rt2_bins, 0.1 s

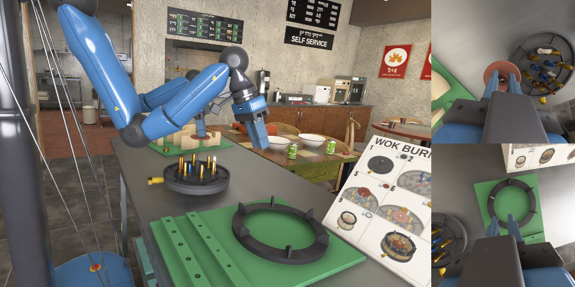R 505 -478 1054, 34 -22 -91, -4 -98 21, 22. L 521 -64 981, 16 -11 -98, -58 -82 0, 23. Base. Camera 92 -998 1226, 45 85 -27, 89 -45 7

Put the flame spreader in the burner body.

0 128 128 128 128 128 128 195 118 108 128 128 128 120 255 128 128 128
